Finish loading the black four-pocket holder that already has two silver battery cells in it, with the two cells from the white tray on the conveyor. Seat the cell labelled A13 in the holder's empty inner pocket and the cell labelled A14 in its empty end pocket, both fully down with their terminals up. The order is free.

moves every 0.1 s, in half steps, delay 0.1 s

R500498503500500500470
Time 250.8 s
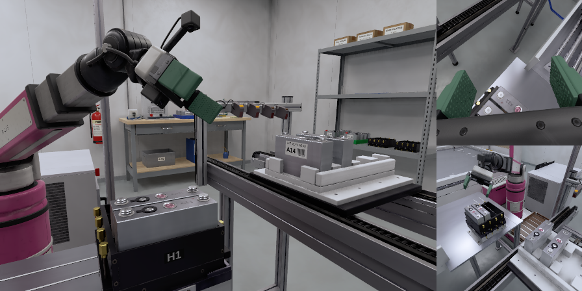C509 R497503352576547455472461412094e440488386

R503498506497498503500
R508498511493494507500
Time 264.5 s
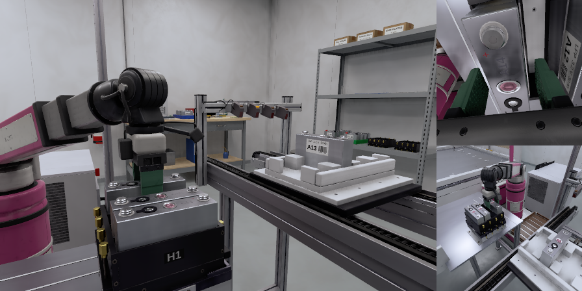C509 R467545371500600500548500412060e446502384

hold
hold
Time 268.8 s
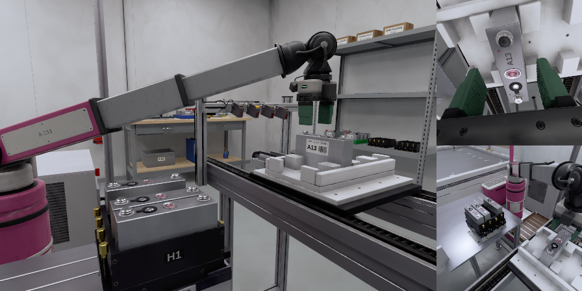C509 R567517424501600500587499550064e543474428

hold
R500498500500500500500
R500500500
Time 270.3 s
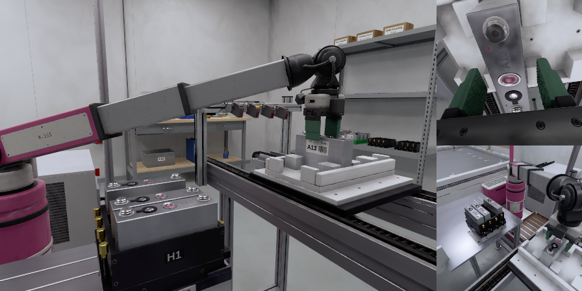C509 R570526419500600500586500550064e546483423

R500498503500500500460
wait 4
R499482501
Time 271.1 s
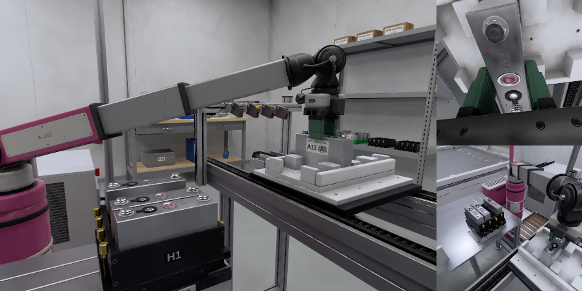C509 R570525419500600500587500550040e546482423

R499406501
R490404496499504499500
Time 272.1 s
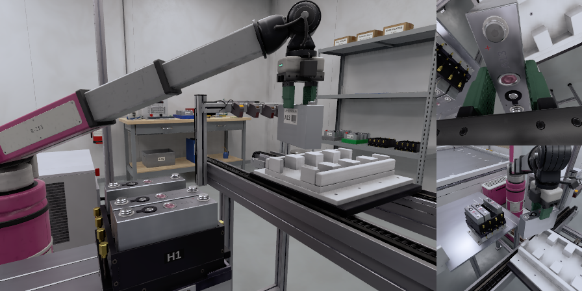C509 R547506406500600500599500515040e526465412

R421490456500538500500
R423492458500538500500
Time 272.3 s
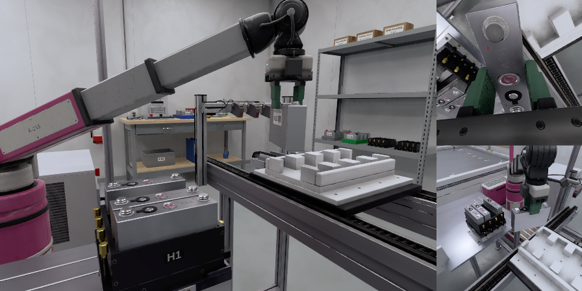C509 R539506401500600500600500501040e518465408

R423492458500538500500
R426494461500538500500
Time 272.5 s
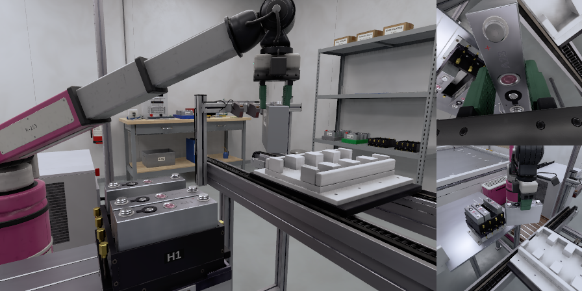C509 R531506396500600500599500487040e510465403

R428494461500540500500
R430494462500540500500
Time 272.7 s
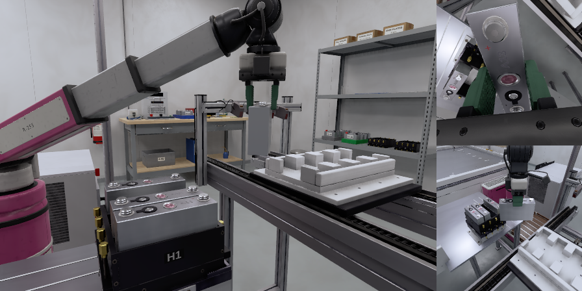C509 R525506393500600500597500477040e503466400

R428494461500538500500
R427494462500538500500
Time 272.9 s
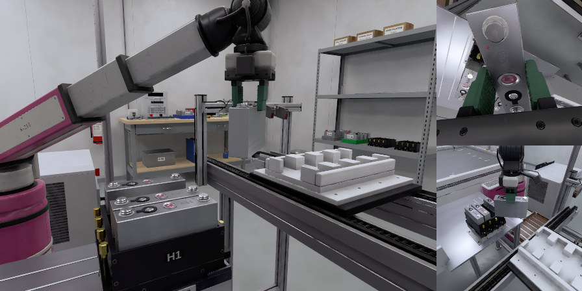C509 R516507387500600501591500459040e496466396

R428492461497538500500
R428492461497538500500
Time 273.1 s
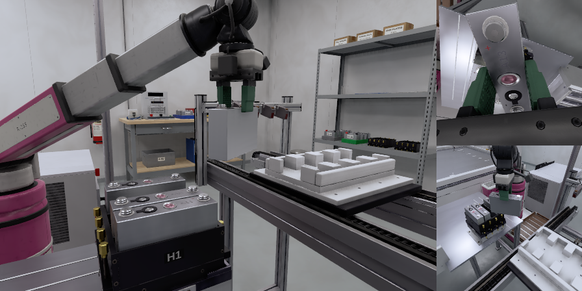C509 R509507383500600501585500447040e489467392

R427494459500538500500
R421496459500538500500
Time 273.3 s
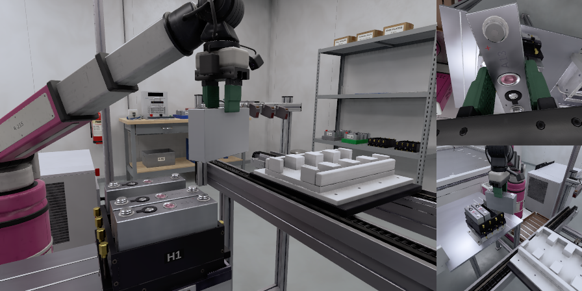C509 R503507379500600500579499439040e482467389

R414498455500538500500
R409500449499534499500
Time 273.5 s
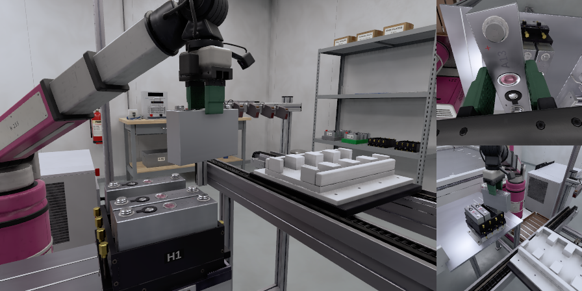C509 R493508374500600500567500426040e474468385

R409502449499530499500
R421506456499524499500
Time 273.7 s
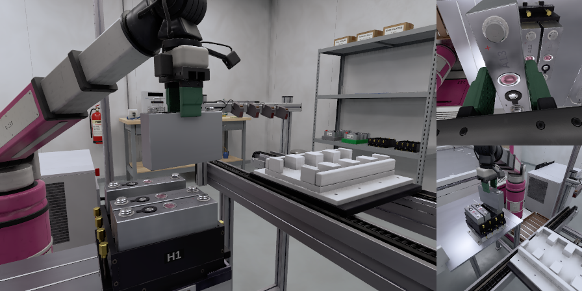C509 R484509368501600500557499418040e465469380

R438512468500518500500
R465522481501510501500
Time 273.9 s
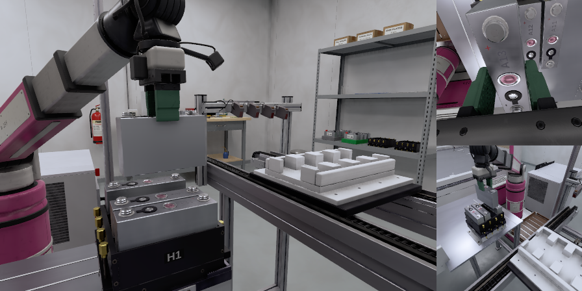C509 R476511363502600499550499414040e457471376

R483524494
R497514500
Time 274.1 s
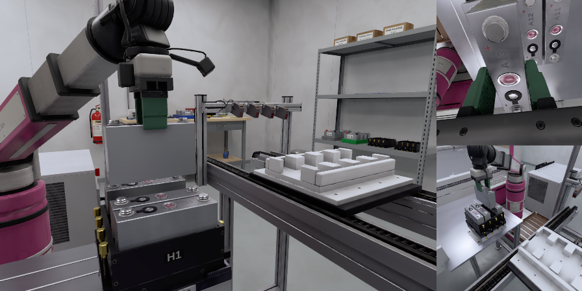C509 R473513362501600500548500412040e453474374

R500498503499500501500
hold
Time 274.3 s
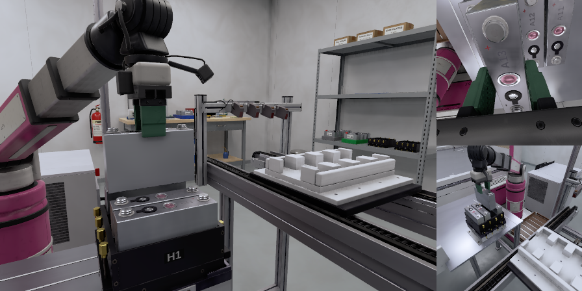C509 R472517361501600500548500412040e452477374

hold
R500492503
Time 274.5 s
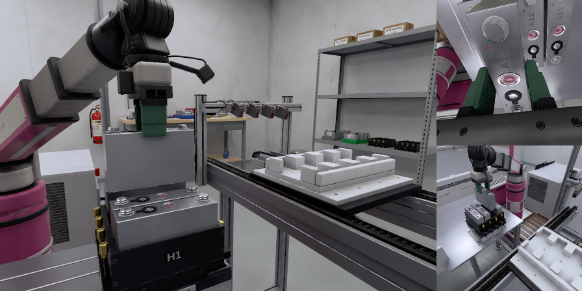C509 R472516361500600500547500412040e453477374

R500496503
R500504503
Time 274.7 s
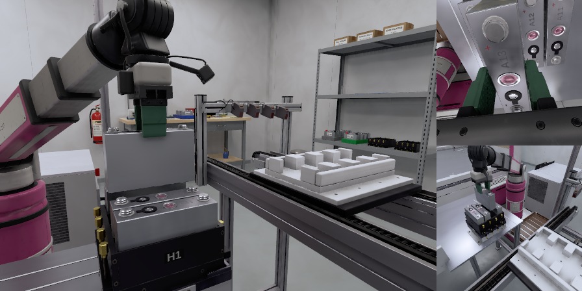C509 R472517361500600500547500412040e453477374

R501512504500498500500
R501524504
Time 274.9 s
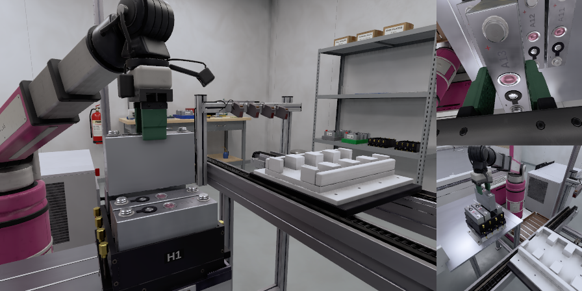C509 R472518361500600500548500412040e453478374

R500530503
R497528503
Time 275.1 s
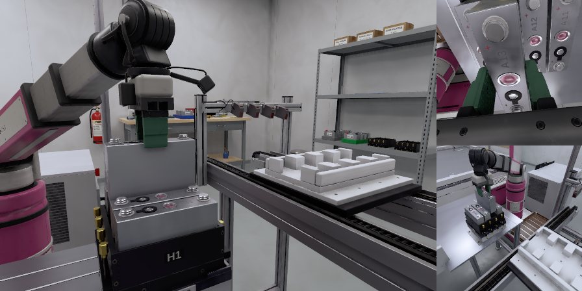C509 R473521361500600500548500412040e453481374

R499516501
R500508503
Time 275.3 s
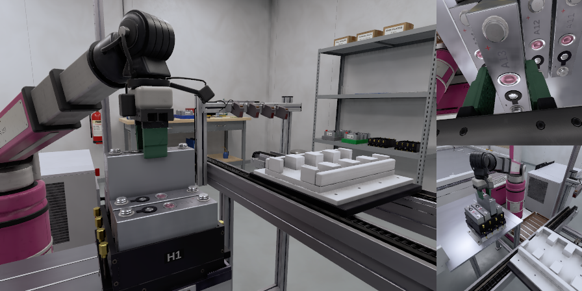C509 R472526361500600500548500412040e452484374

R500508503
R500516503
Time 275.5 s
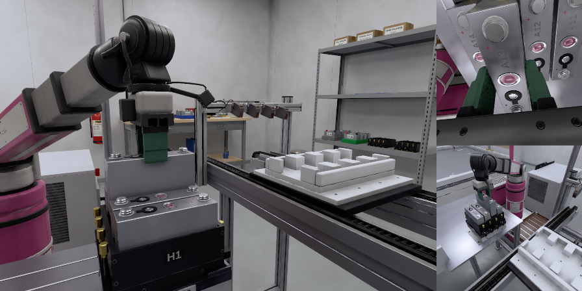C509 R473528361500600500548500412040e452486374

R500526503
R500536503
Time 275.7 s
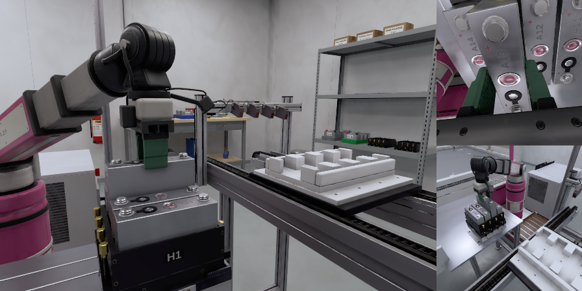C509 R473531361500600500548500412040e452488374

R500540503
R499530501
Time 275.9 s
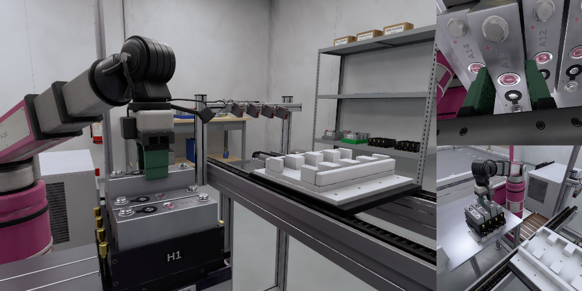C509 R473536362500600500548500412040e452493375

R499514501
hold
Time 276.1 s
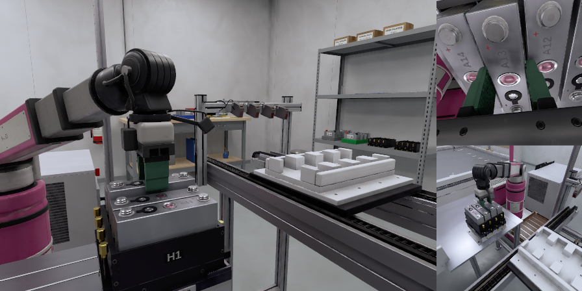C509 R472540361500600500548500412040e452497375

R500492503
hold
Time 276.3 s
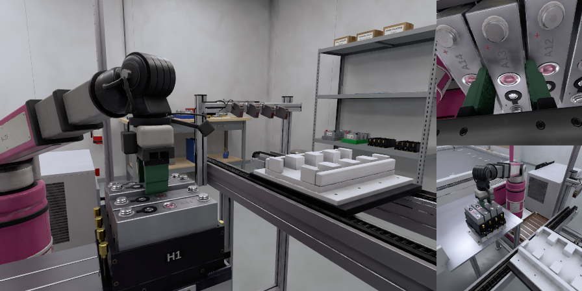C509 R472541361500600500548500412040e452498375

hold
R500490503500500500509
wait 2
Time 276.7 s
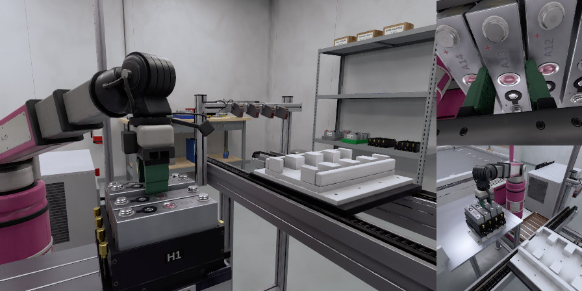C509 R472541361500600500548500412040e452498375

hold
R500502500
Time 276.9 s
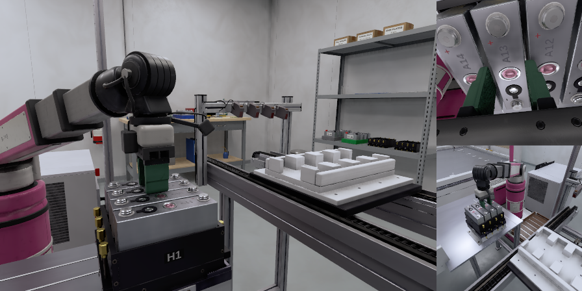C509 R472540362500600500548500412039e452497375

hold
hold
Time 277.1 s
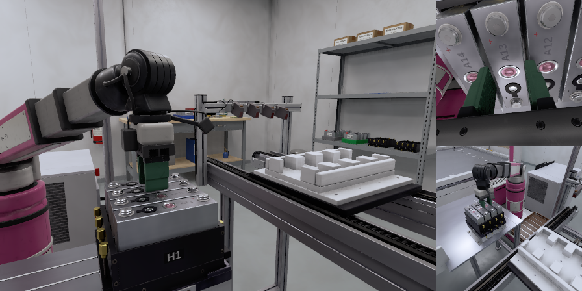C509 R473540362500600500548500412039e452497374

hold
hold
R500476503500500500505
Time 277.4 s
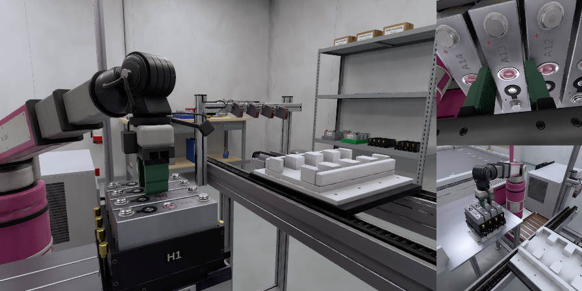C509 R472541361500600500548500412039e452498374

R499456504499500499500
R496446504496500493500
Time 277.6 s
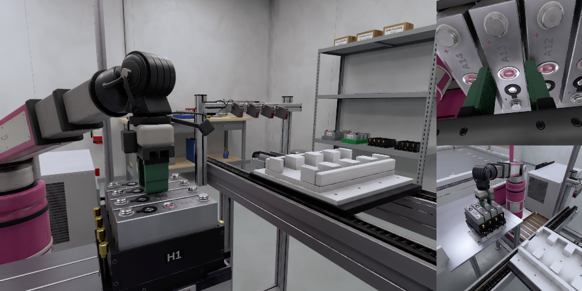C509 R472539361500600500548500412039e452497374

R491448508492500489540
R486450511486500480540
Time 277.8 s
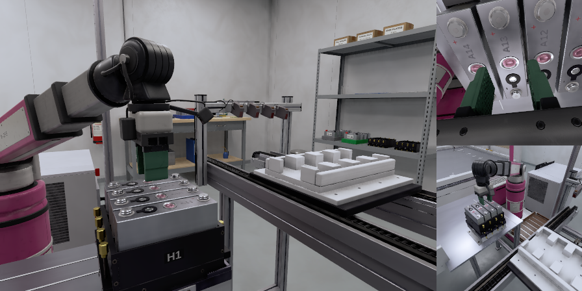C509 R472534362502600499548498412044e451492375

R480454514482500473521
R477456517481500469500
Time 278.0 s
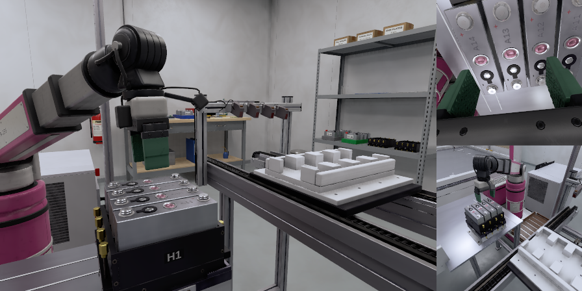C509 R471528363509599494548491413084e447488378

R476454518479500467500
R476452518479500467500
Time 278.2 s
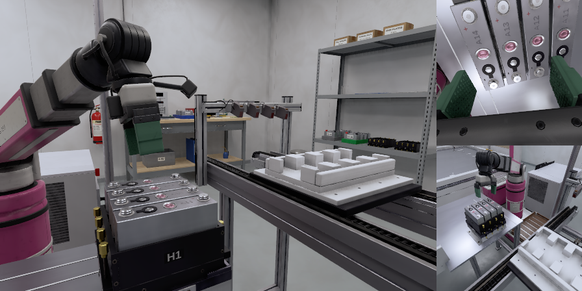C509 R468524364520597488546480414094e439485383

R476450518478500469500
R477452517478500469500
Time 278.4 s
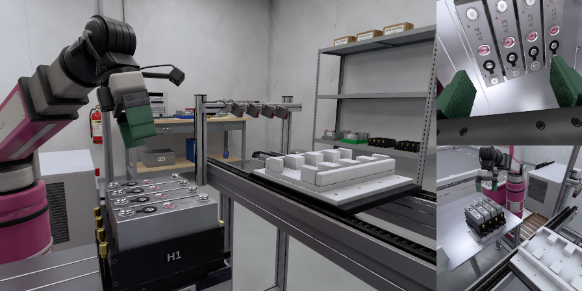C509 R466519366531593481543468416094e431483388

R479458515479500470500
R484466512485500476500
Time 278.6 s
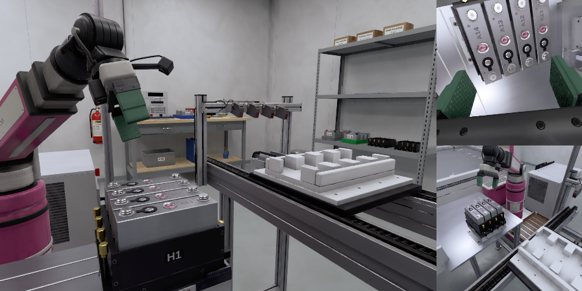C509 R464515367539589475540460418094e424482392

R490476510490500484500
R496486504
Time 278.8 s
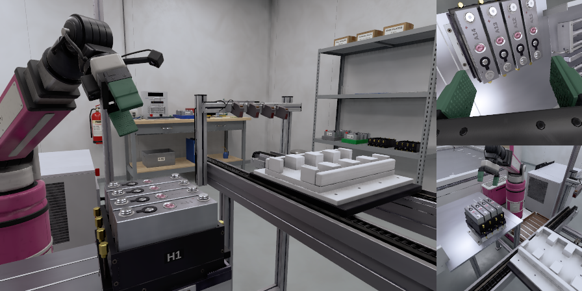C509 R461511369549581469534449421094e419482396

hold
hold
